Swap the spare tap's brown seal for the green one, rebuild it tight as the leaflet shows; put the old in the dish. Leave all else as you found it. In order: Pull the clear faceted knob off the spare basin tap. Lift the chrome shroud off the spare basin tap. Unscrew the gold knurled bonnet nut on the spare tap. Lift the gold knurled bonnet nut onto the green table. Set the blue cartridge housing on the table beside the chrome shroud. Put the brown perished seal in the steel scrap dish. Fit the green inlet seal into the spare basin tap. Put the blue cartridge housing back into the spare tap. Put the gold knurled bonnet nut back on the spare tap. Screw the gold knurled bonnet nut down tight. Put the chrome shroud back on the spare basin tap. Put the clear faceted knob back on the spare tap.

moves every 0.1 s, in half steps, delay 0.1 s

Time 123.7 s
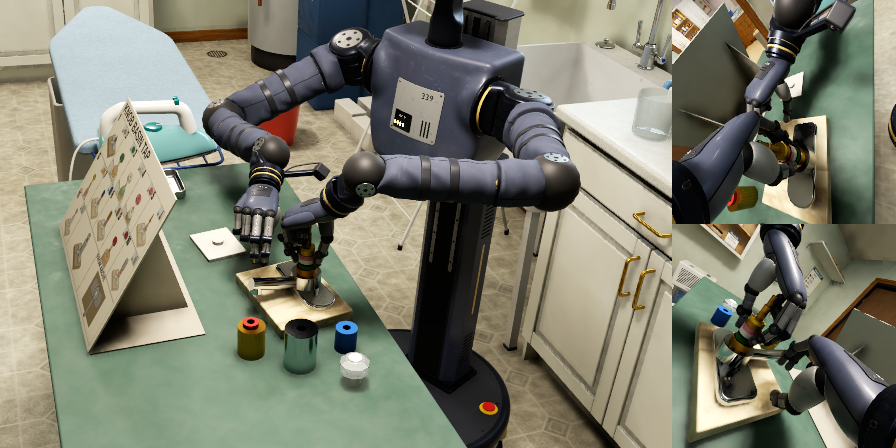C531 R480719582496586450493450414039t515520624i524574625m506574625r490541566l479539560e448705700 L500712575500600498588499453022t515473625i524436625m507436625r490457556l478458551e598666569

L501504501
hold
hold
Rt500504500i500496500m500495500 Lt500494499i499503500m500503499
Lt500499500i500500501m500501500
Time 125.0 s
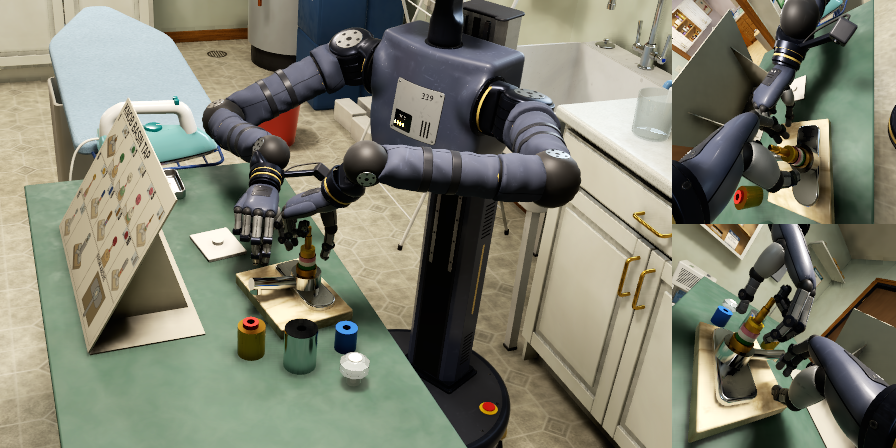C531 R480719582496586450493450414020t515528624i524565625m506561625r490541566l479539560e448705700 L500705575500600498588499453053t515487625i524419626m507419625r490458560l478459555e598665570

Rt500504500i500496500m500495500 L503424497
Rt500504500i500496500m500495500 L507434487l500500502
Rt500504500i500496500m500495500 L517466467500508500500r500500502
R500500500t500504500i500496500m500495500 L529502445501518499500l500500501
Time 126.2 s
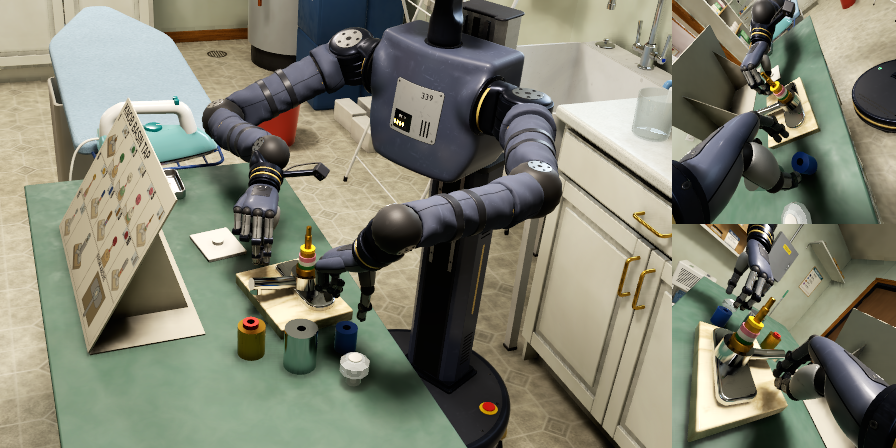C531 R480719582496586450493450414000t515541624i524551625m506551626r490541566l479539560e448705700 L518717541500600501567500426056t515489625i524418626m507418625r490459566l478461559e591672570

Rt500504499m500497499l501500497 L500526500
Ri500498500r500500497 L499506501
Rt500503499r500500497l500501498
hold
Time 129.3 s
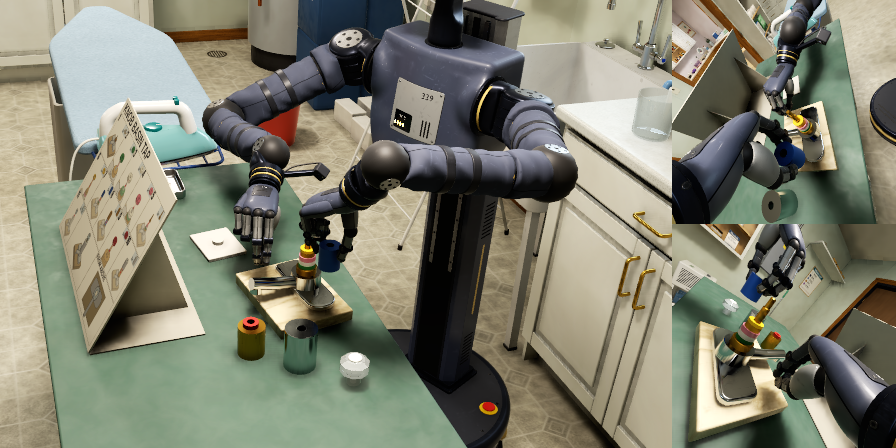C531 R480719582496586450493450414000t515541624i524551625m507550626r490541561l478540555e448705700 L508694560501600499580499440030t515478624i524433626m507432625r490459557l478459552e596661570

L465450563500480500500
L475486545500486500500
L485520525501492501500r500499499l500500499
L495546511
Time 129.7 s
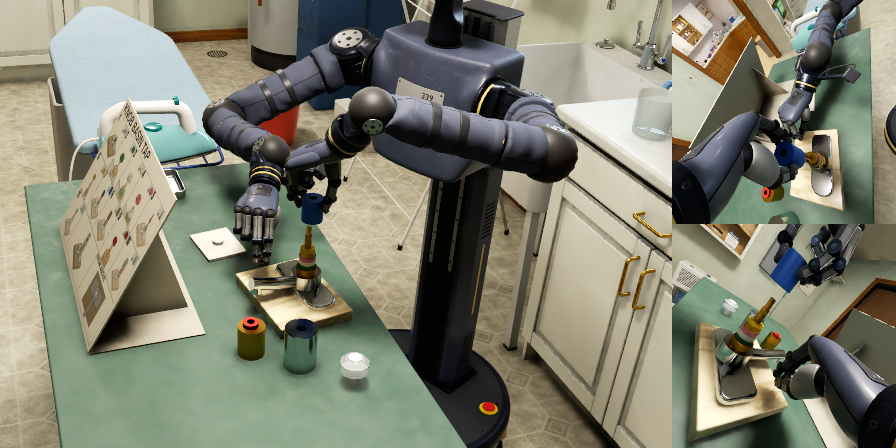C531 R480719583496586450493449414000t515541624i524551625m507550626r490541561l478540555e448705700 L500684574500600499588499452030t515478624i524433626m507432625r490458557l478458551e595655571

L500556503
L501552499
L500538500e507510498
L500518500e503500500
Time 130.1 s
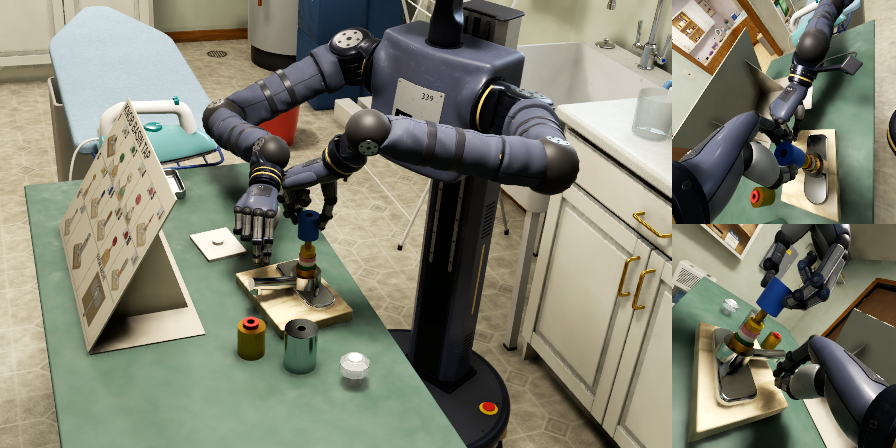C531 R480719582496586450493450414000t515541624i524551625m507550626r490541561l478540555e448705700 L500696575500600500588500453030t515478624i524433626m507432625r490457556l478458551e597660570

hold
hold
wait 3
Lt502487498
hold
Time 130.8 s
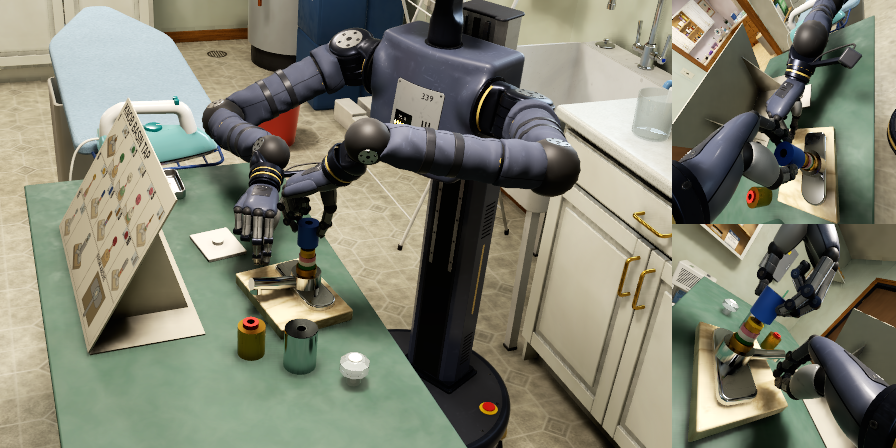C531 R480719582496586450493450414000t515541624i524551625m507550626r490541561l478540555e448705700 L500697575500600500588500453030t515478624i524433626m507432625r490457556l478458551e597660570

hold
hold
hold
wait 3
L500506503501500499500
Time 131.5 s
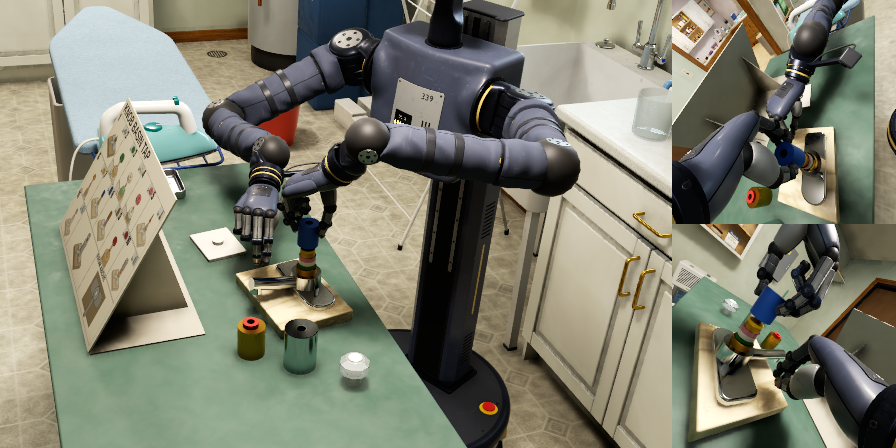C531 R480719583496586450493450414000t515541624i524551625m507550626r490541561l478540555e448705700 L500697575500600500588500453030t515478625i524433626m507432625r490457556l478458551e597660570

L499514504501500496500
L500516503
L501516501500500500500
L500516500
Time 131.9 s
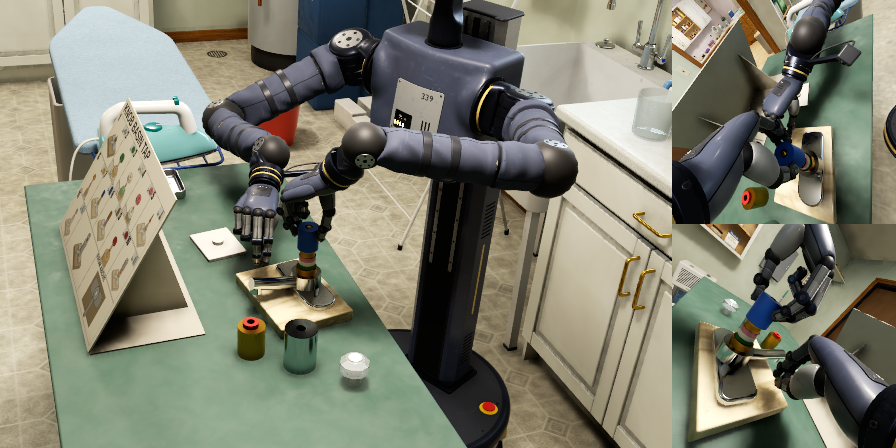C531 R479719583496586450493450414000t515541624i524551625m507550626r490541561l478540555e448705700 L499700576502600501588499453030t515478625i524433626m507432625r490457556l478458551e596661570

L500514500
L500510500
L501508501
L500506503
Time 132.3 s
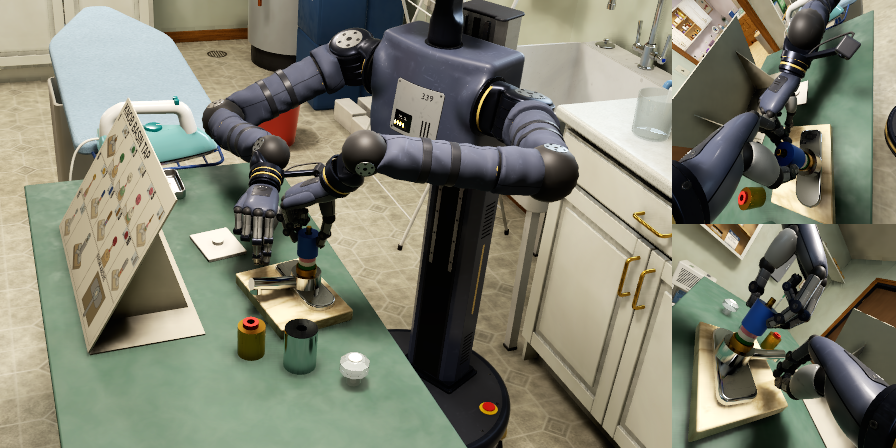C531 R480719582496586450493450414000t515541624i524551625m507550626r490541561l478540555e448705700 L500703576501600501588499453030t515478625i524433626m507432625r490457556l478458551e597662570

L499504501
L500502500
hold
hold
hold
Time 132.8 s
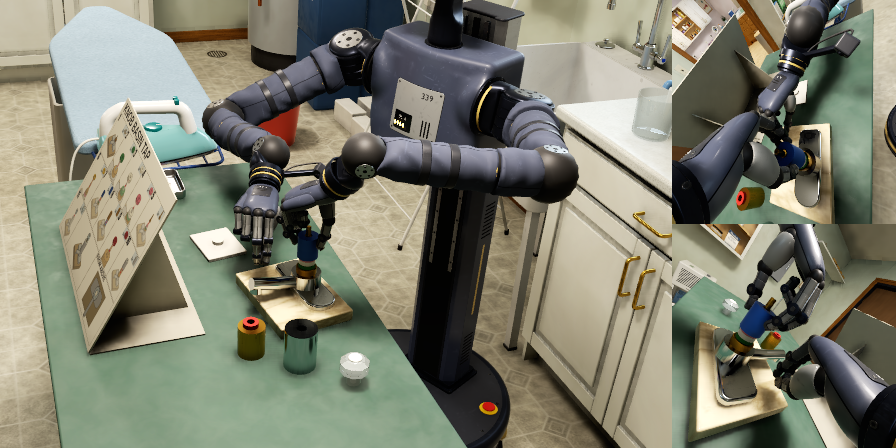C531 R480719582496586450493450414000t515541624i524551625m507550626r490541561l478540555e448705700 L500703576501600501588499453030t515478625i524433626m507432625r490457556l478458551e597663570

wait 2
L500506500
L500510500
L500514500
L500514500
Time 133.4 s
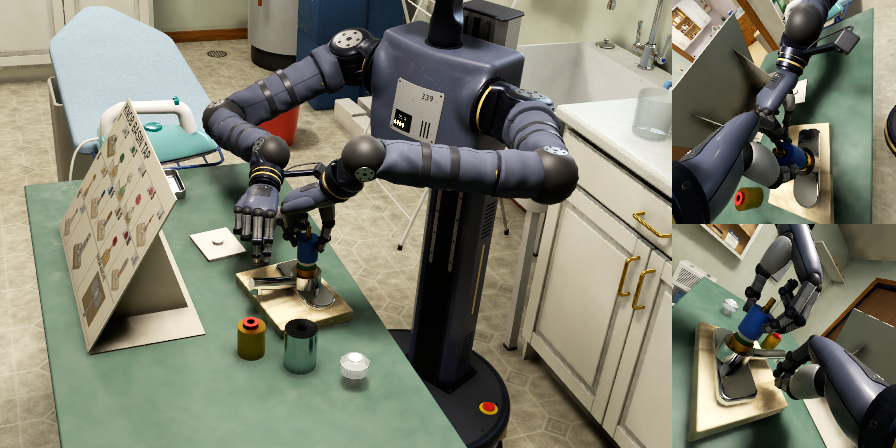C531 R480719582496586450493450414000t515541624i524551625m507550626r490541561l478540555e448705700 L499705576501600501588499453030t515478625i524433626m507432625r490457556l478458551e597664570

L500514500
L500512500
L500510500
L500506500
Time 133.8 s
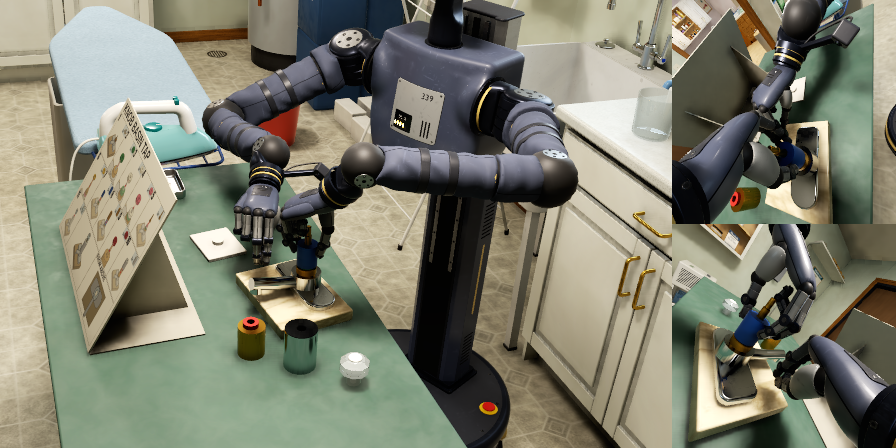C531 R480719582496586450493450414000t515541624i524551625m507550626r490541561l478540555e448705700 L499708576501600501588499453030t515478625i524433626m507432625r490457556l478458551e597665570

hold
L501502501
hold
hold
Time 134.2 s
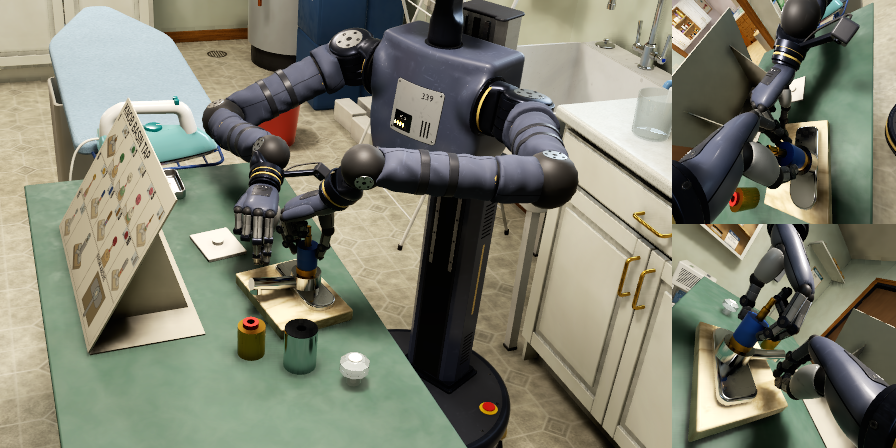C531 R480719583496586450493450414000t515541624i524551625m507550626r490541561l478540555e448705700 L500708576501600501588499453030t515478625i524433626m507432625r490457556l478458551e597665570

hold
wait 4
R500510500 L500500500t501491498i499506499m500503499
R499520501 Lt500497500i500502500m500501500
R499526501 Lt500501500i500499500m500499500
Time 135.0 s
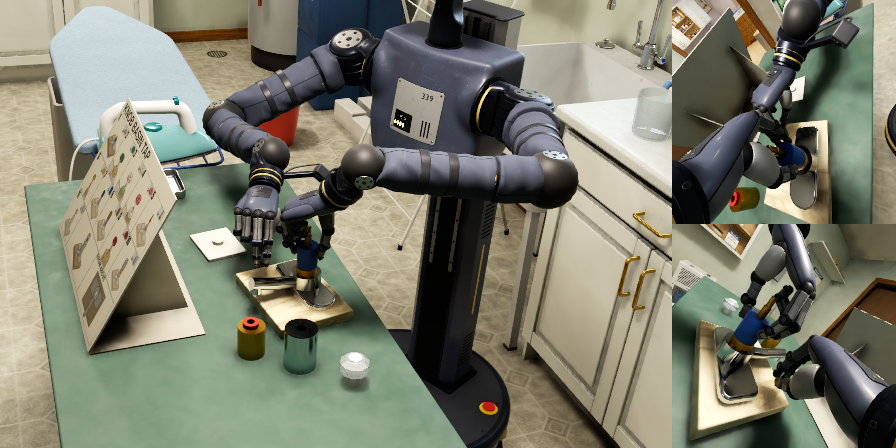C531 R480721583496586450493450414000t515541624i524551625m507550626r490541561l478540555e449706700 L500708576501600501588499453031t515478625i524433626m507432625r490457556l478458551e597665570

R499526501501500501500 L500498500t500502500i500498500m500498500
R499526501 L500496500t500503500i500496500m500496500
R500526500 L500490500t500504500i500494500m500495500
R499528501t500505498i499497499m499497498 L500472500t500511500i500486500m500488500r500503503l500501501
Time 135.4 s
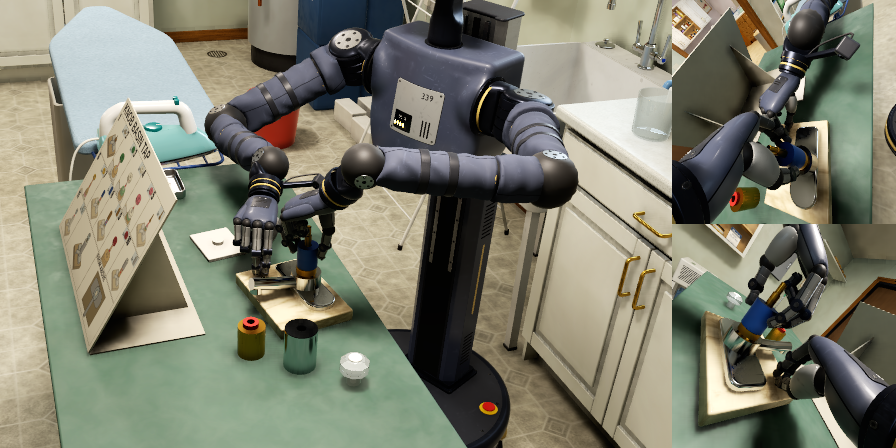C531 R479725583496586449494449414000t515544624i524552625m507551626r490541561l478540555e450709701 L500707576501600501588499453038t515482625i524429626m507428625r490457556l478458551e597665570

R500536500t501505498r500500499l501500498 L499452499t500511499i500485499m500486500r500502506l501502505e497476503
R500534497i499495498r500501498 L496434496r500501505l501501504e495462506
R498530496l500501498 L496426493r500500503l501501506
R497528494504500498500t501500500m500492497r499501498 L491444480501494499500t500501500r500500502
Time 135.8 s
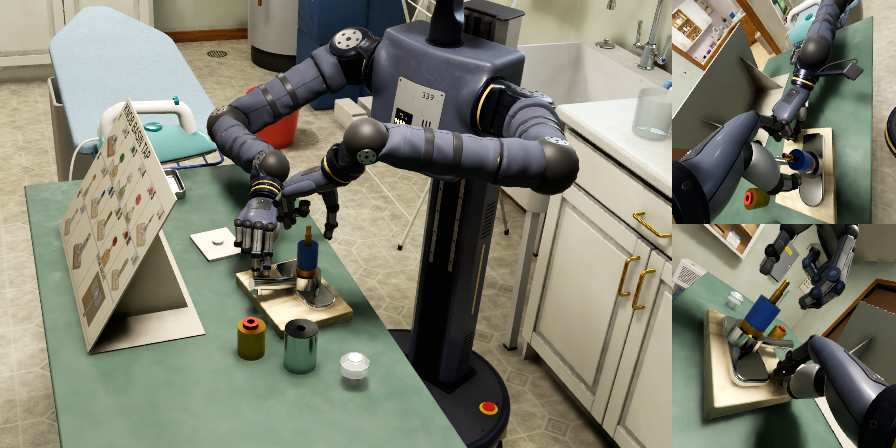C531 R480727584496586449494448415000t515548622i524553626m506553626r490542559l479540554e450710702 L499695576501600500588499453062t515492624i524415625m507415625r490459561l478460555e596660570

Rl500501499 L483470465501486499500i499500500r500500502l500501504
L471504440500474500500r500500502l500500502
L460532419499462501500r500500502
L454550402500454500500r500500502e465510503
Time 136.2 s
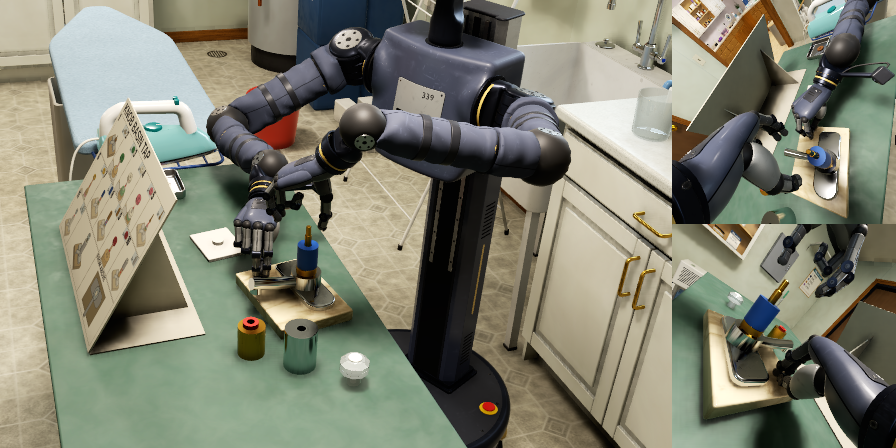C531 R479727583496586448494448415000t516548622i525553626m507552626r490542558l478542553e450710702 L495691567501600501594499467063t515492624i523414625m507415625r490459564l478461559e592657571

L448558394500448500500r500500502e453510506
L448558394499450501500e448512509
L453554401497454500500e444516513
L463552422497462500500
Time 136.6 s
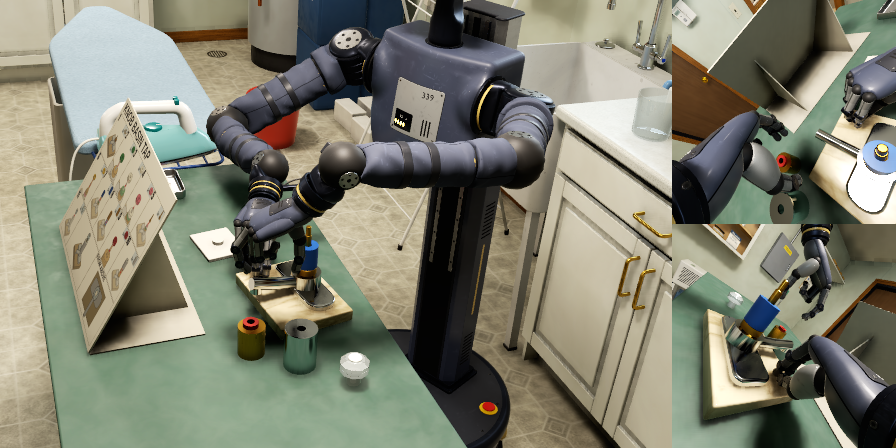C531 R479727583496586448494448415000t516548622i525553626m507552626r490542558l478542553e450710702 L484702546501600501600499503063t515492624i523414625m507415625r490460566l478461559e583659573

L474550446499472501500
L483552465499484501500
L491550480
L495534490
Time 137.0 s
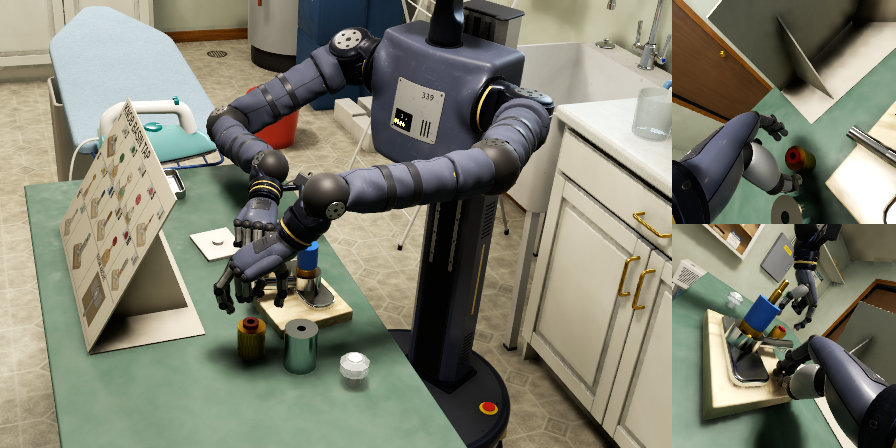C531 R479727583496586448494448415000t516548622i525553626m507552626r490542558l478542553e450710702 L480713536500600500598500521063t515492624i523414625m507415625r490460566l478461559e573666575

hold
hold
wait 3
L497506494
L497508492
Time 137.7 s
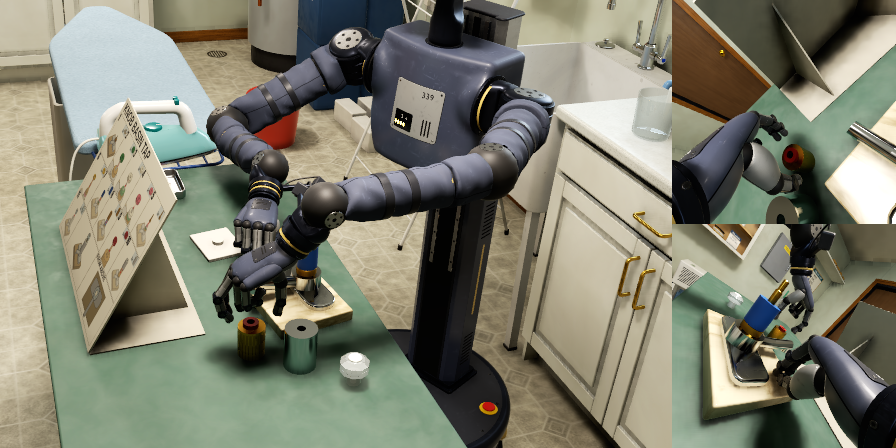C531 R479727583496586448494448415000t516548622i525553626m507552626r490542558l478542553e450710702 L479715536500600500598500521063t515492624i523414625m507415625r490460566l478461559e573666575

L497508492
hold
hold
L497520494t500497500i500503500m500503500
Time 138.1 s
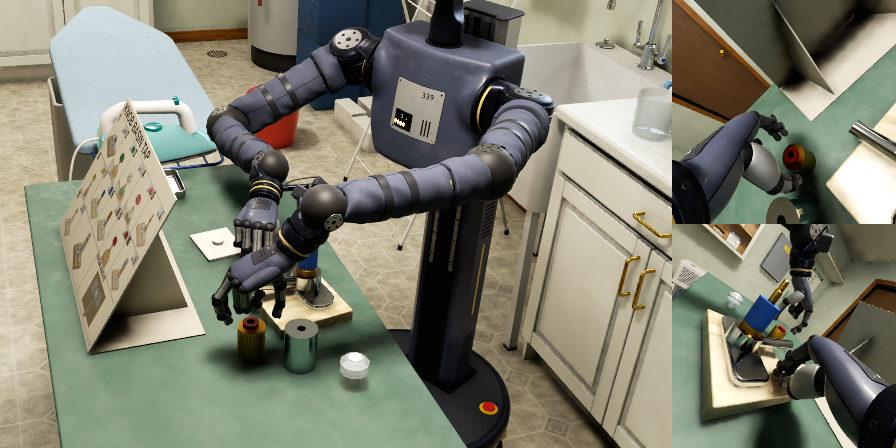C531 R479727583496586448494448415000t516548622i525553626m507552626r490542558l478542553e450710702 L479715535500600500598500520063t515492624i523414625m507415625r490460566l478461559e573667575

L498536493t500494500i500506500m500505500
L498542493
L498540493t500495500i500505500m500505500
L497534494t500496500i500505500m500505500
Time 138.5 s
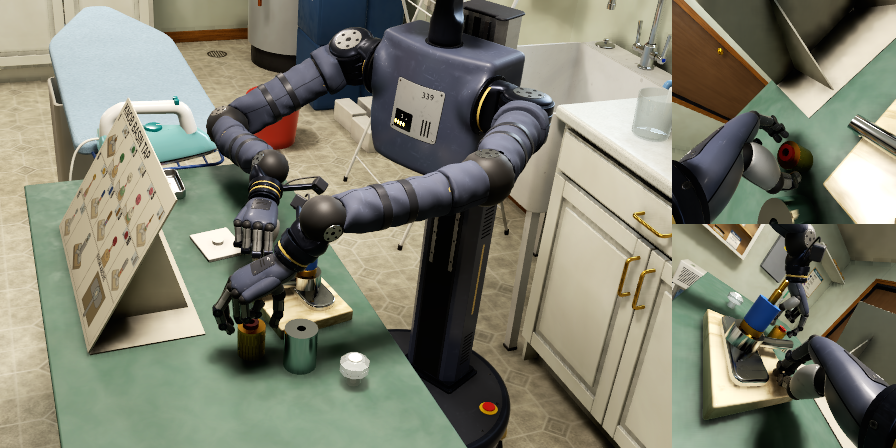C531 R479727583496586448494448415000t516548622i525553626m507552626r490542558l478542553e450710702 L479722535500600500598500521053t515487624i523420625m507419625r490460566l478461559e572671575

L498526496t500496500i500505500m500505500
L498514496t500496500i500504500m500505500
Lt500496500i500504500m500505500
Lt500496500i500504500m500505500
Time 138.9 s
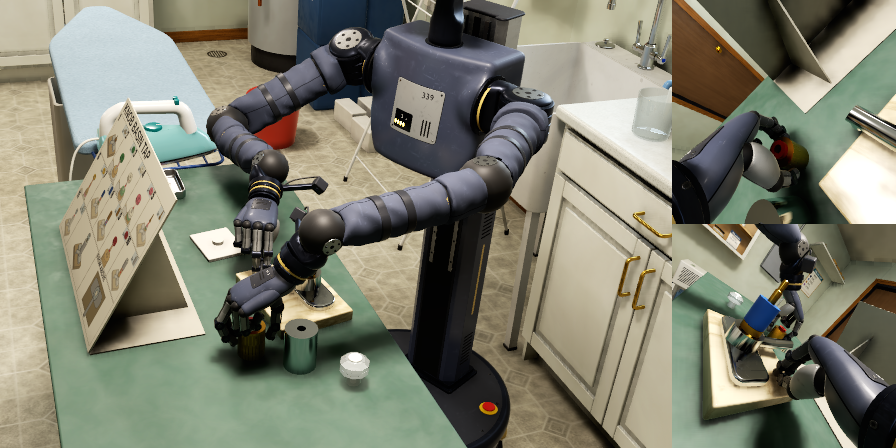C531 R479727583496586448494448415000t516548622i525553626m507552626r490542558l478542553e450710702 L479726534500600500598500521043t515483624i523425625m507425625r490460566l478461559e572673575

Lt500501500i500504500m500502500
Lt500497499i500501500
Lt500492499i500502500m500503499r500500498l501500498
L498502496t501487498i500503499m499505498r500500497
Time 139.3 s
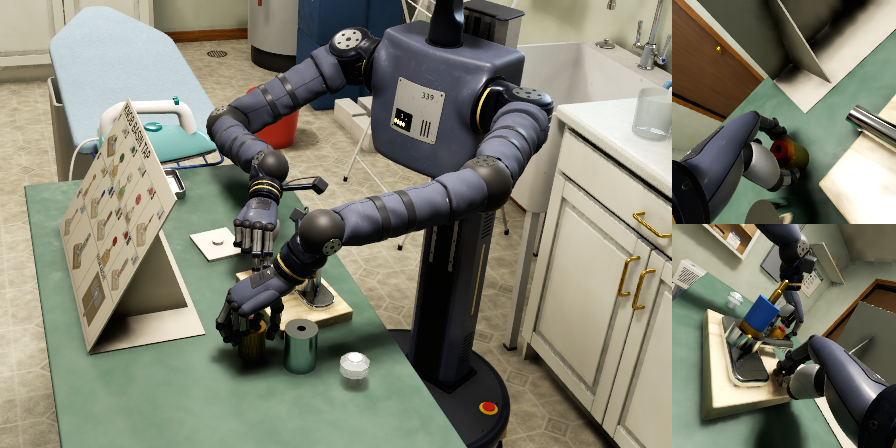C531 R479727583496586448494448415000t516548622i525553626m507552626r490542558l478542553e450710702 L479726534500600500598500521041t515483624i524427625m507427626r490460566l478461559e572673575

L498498496l501500497
L497478497t501488498i499506499m500506498r500500497
L499456499r500500497l501500498e503468500
L505434510500504500500l500500498
